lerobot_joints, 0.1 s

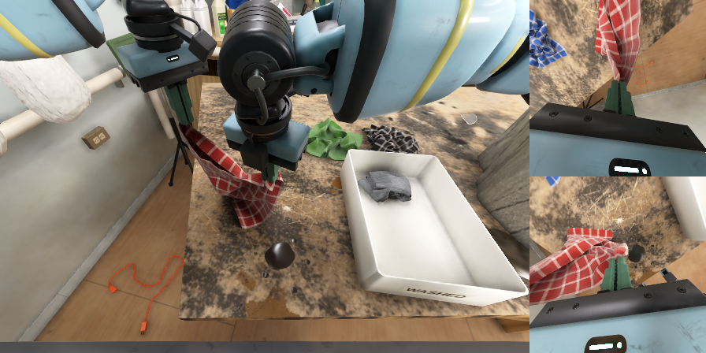R joints 138 13 -95 104 -78 90 -63, 437 -9 215, 17 -8 -98, -47 -88 -1, 2. L joints 135 30 -87 88 103 -103 -75, 527 152 282, 6 3 -100, -70 71 -2, 2. Torso joints 423. Base. Head 0 47. Camera 185 0 481, 68 0 -73, 0 -100 0
{"right_j1.pos": 137.9, "right_j2.pos": 13.3, "right_j3.pos": -95.0, "right_j4.pos": 103.7, "right_j5.pos": -78.2, "right_j6.pos": 89.5, "right_j7.pos": -63.2, "right_grip.pos": 2, "left_j1.pos": 134.6, "left_j2.pos": 29.6, "left_j3.pos": -86.9, "left_j4.pos": 87.7, "left_j5.pos": 103.3, "left_j6.pos": -103.1, "left_j7.pos": -75.5, "left_grip.pos": 2, "t1.pos": 423.3, "forward.pos": 0.0, "left.pos": 0.0, "turn_left.pos": 0.0, "pan.pos": 0.0, "tilt.pos": 47.0}

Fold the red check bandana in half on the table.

{"right_j1.pos": 140.1, "right_j2.pos": 16.3, "right_j3.pos": -93.8, "right_j4.pos": 105.0, "right_j5.pos": -78.2, "right_j6.pos": 91.3, "right_j7.pos": -68.6, "right_grip.pos": 0, "left_j1.pos": 138.0, "left_j2.pos": 28.7, "left_j3.pos": -89.0, "left_j4.pos": 88.5, "left_j5.pos": 104.0, "left_j6.pos": -103.1, "left_j7.pos": -81.0, "left_grip.pos": 1, "t1.pos": 423.9, "forward.pos": -0.1, "left.pos": 0.0, "turn_left.pos": 0.0, "pan.pos": 0.0, "tilt.pos": 47.2}
